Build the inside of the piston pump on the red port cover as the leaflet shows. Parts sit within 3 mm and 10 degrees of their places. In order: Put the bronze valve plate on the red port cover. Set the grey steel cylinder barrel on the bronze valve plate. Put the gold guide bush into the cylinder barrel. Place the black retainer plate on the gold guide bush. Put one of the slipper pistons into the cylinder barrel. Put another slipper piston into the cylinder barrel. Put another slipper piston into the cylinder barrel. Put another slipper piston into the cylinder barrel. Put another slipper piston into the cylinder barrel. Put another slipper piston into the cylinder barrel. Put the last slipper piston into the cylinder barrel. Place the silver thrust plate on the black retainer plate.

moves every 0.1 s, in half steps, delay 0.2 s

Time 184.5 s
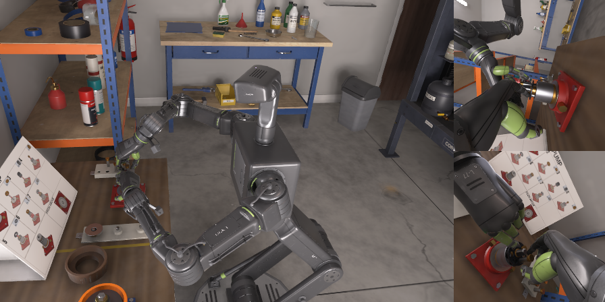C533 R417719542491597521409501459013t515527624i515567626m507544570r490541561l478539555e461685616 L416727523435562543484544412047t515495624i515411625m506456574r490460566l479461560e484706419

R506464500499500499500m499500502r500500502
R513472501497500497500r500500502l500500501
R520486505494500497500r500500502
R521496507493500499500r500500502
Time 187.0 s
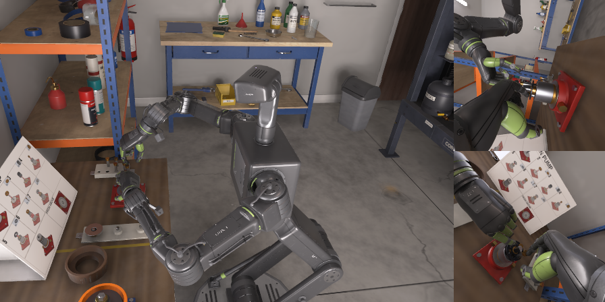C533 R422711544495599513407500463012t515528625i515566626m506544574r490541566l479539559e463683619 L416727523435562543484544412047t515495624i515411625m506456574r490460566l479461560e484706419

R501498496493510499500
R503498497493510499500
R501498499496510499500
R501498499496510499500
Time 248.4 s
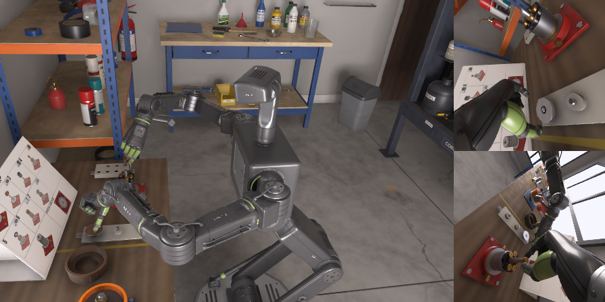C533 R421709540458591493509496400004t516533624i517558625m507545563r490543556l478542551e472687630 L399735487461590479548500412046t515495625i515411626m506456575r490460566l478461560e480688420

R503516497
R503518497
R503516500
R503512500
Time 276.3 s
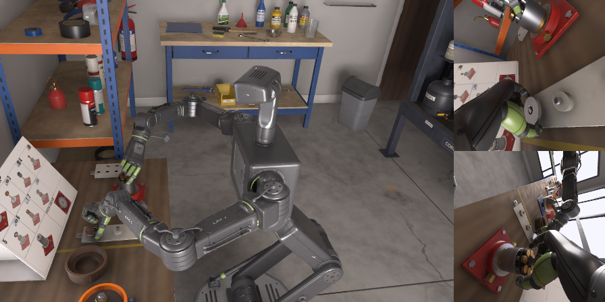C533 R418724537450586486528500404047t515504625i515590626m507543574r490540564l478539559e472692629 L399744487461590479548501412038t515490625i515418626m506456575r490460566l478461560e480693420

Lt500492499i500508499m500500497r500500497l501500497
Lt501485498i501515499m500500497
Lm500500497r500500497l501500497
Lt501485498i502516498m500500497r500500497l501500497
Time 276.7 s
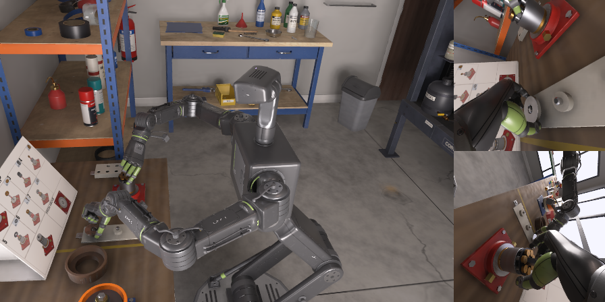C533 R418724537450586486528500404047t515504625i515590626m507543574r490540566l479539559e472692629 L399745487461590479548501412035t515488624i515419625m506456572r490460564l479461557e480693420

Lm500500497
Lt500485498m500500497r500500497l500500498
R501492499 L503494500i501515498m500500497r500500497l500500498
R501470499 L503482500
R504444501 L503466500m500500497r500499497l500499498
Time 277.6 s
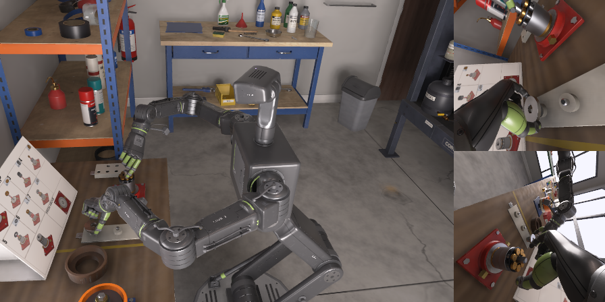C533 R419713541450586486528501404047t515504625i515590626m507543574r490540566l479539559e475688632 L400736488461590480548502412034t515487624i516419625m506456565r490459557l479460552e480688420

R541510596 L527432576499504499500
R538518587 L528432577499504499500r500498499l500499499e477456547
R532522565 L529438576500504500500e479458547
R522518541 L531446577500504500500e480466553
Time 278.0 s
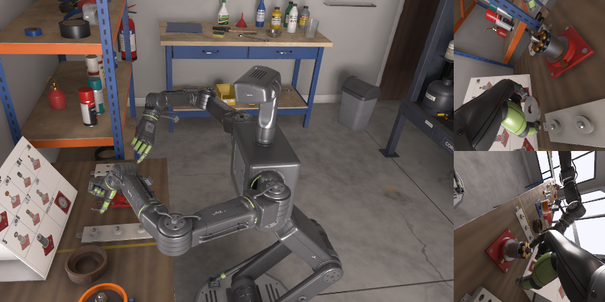C533 R427712561450585486528500404047t515504625i515590626m507543574r490540566l479539559e493687644 L404721503460590480546501411035t515487624i516419625m506455563r490459557l478459551e475680429

R510508518 L531456583500504500500e481470557
R504502504 L532472590500504500500e480476567
L532484590500504500500
L532492584501504501500
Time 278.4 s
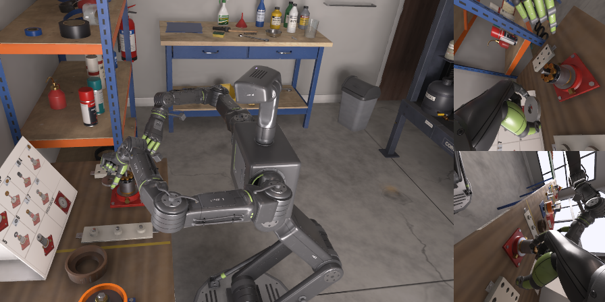C533 R431716569450585486528500404047t515504625i515590626m507543574r490540566l479539559e500686647 L411711521460590481543500410035t515487624i516419625m506455563r490457556l478458550e471673441

L528496566
L520498545500502500500
L512498522500502500500
hold
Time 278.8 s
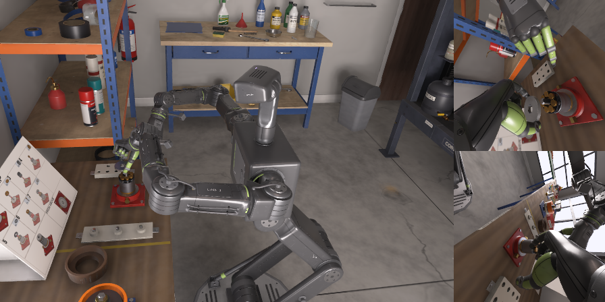C533 R431716569450586486528500404047t515504625i515590626m507543574r490540566l479539559e500686647 L417710538459590482541500409035t515487624i516419625m506455563r490457556l478458550e469672452

hold
hold
hold
hold
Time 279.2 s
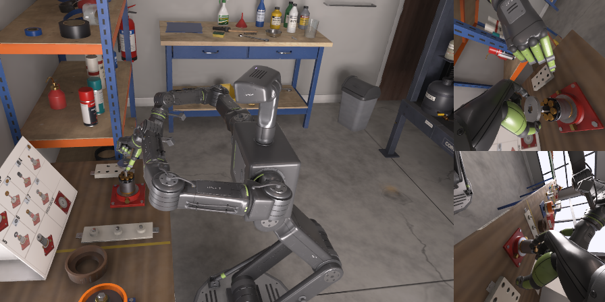C533 R431716569450586486528500404047t515504625i515590626m507543574r490540566l479539559e500686647 L418710540459590482540500409035t515487624i516419625m506455563r490457556l478458550e468672453

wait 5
L503496497
hold
hold
L501496499
hold
L503500497
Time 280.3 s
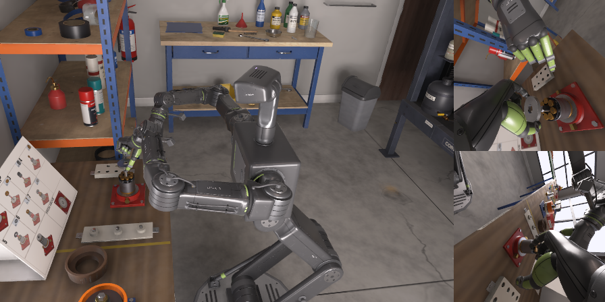C533 R431716569450586486528500404047t515504625i515590626m507543574r490540566l479539559e500686647 L417710540459590482540500408035t515487624i516419625m506455563r490457556l478458550e468672453

L503516497
L500530497500500503500
L500528497
L503522497501500501500
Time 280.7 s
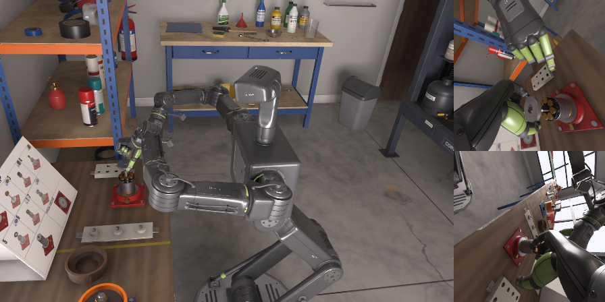C533 R431716569450586486528500404047t515504625i515590626m507543574r490540566l479539559e500686647 L417713540459590482540500409035t515487624i516419625m506455563r490457556l478458550e468674453

L504518499
L503516500
L501516499e499504504
L501514499
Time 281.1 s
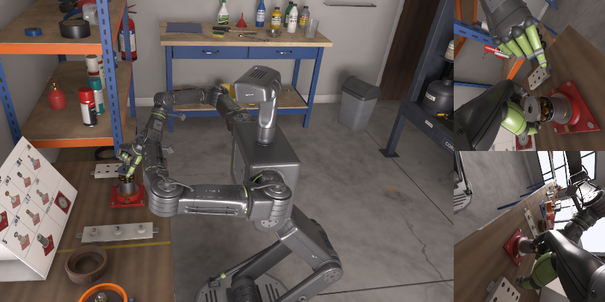C533 R431716569450586486528500404047t515504625i515590626m507543574r490540566l479539559e500686647 L417719540458589483540501409035t515487624i516419625m506455563r490457556l478458550e468677452

L503508497
L503504497
hold
hold
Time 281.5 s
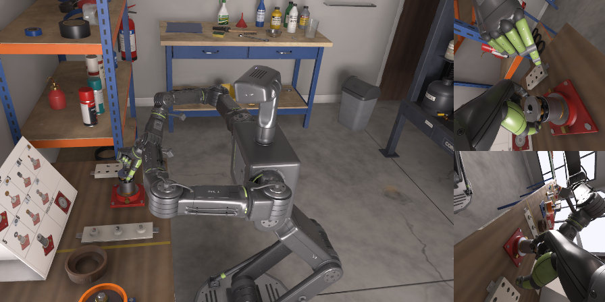C533 R431716569450586486528500404047t515504625i515590626m507543574r490540566l479539559e500686647 L417722540458589483540501408035t515487624i516419625m506455563r490457556l478458550e468678452

L501498499t501489499i501512499
Lt500496500i500504500
Lt500501500i500499500
Lt500503500i500497500
Lt500505500i500495500
Lt500508500i500492500m500501505r500502504l500502504
Lt500506500i500494500m500502507r500501504l500501503
L504498499m500502508r500502507l501502506
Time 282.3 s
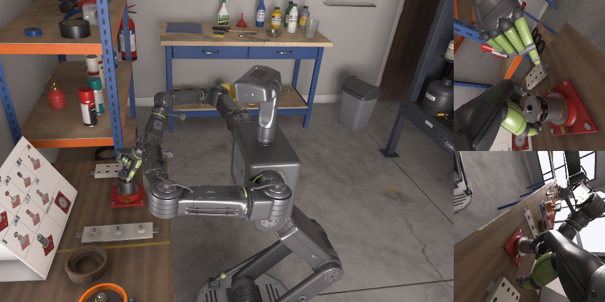C533 R431716569450586486528500404047t515504625i515590626m507543574r490540566l479539559e500686647 L417722540458589483540501409041t515491624i516415626m506455563r490457556l478458551e468678452

L504494499m500500506l500501502
L503472497m500499504r500500504l501502503
L504446496r500500502l501501503
L514428480i499500500r500500502
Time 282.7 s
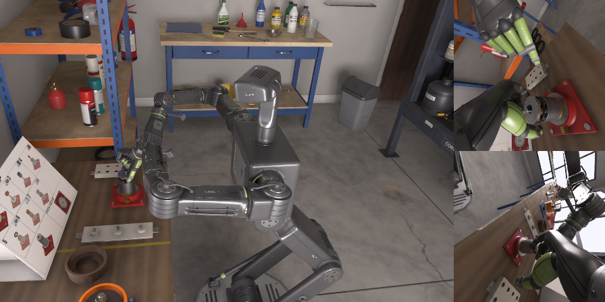C533 R431716569450586486528500404047t515504625i515590626m507543574r490540566l479539559e500686647 L417721540458589483540501408047t515496624i516410626m506457572r490460563l478460556e468677452

L523422461m500500501
L532424442r500500502l500500501e519458449
L540436430e525464437
L544460423e527480432
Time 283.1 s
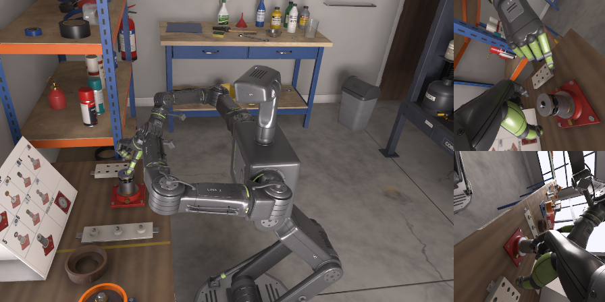C533 R431716569450586486528500404047t515504625i515590626m507543574r490540566l479539559e500686647 L420706534458589483540502409048t515496624i515410625m506456574r490459565l479461559e471669444

L544484423e530494429
L534502439
L523512459
L514510480
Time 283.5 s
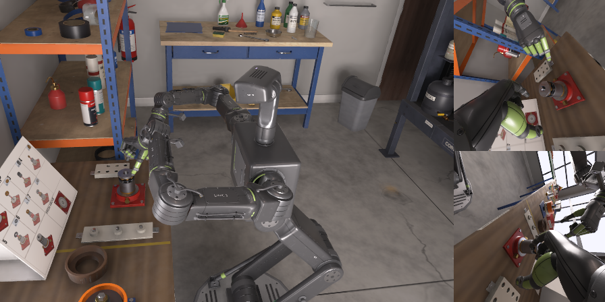C533 R431716569450586486528500404047t515504625i515590626m507543574r490540566l479539559e500686647 L429699518458589483540502409048t515496624i515410625m506456574r490459566l479461559e477667429

hold
hold
hold
L503498497
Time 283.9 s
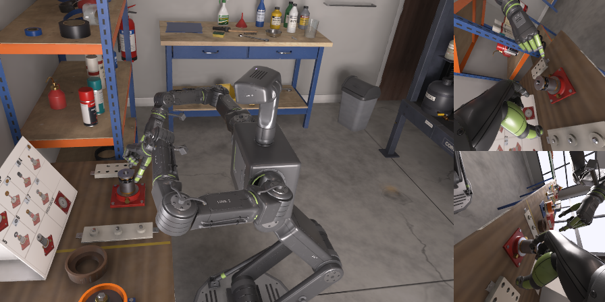C533 R431716569450586486528500404047t515504625i515590626m507543574r490540566l479539559e500686647 L431701514458589483540501409048t515496624i515410625m506456574r490459566l479461559e478668427

hold
hold
hold
hold
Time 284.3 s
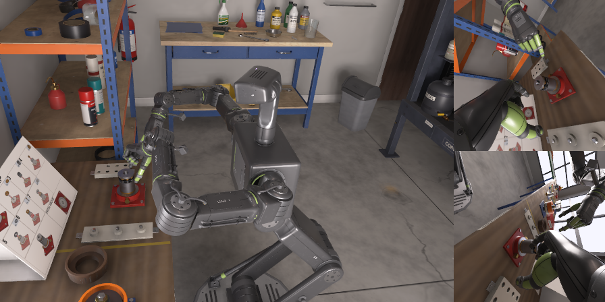C533 R431716569450586486528500404047t515504625i515590626m507543574r490540566l479539559e500686647 L431701514458589483540501409048t515496624i515410625m506456574r490459566l479461559e478668427

hold
hold
hold
hold
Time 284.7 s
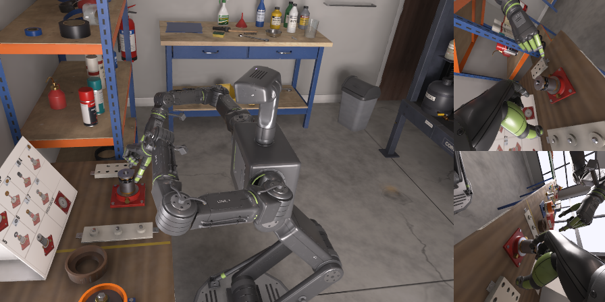C533 R431716569450586486528500404047t515504625i515590626m507543574r490540566l479539559e500686647 L431701514458589483540501409048t515496624i515410625m506456574r490459566l479461559e478668427

hold
hold
hold
hold
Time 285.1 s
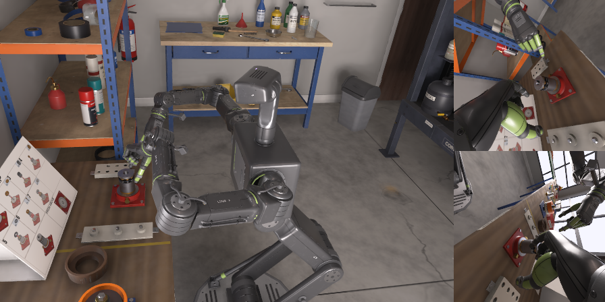C533 R431716569450586486528500404047t515504625i515590626m507543574r490540566l479539559e500686647 L431701514458589483540501409048t515496624i515410625m506456574r490459566l479461559e478668427

done
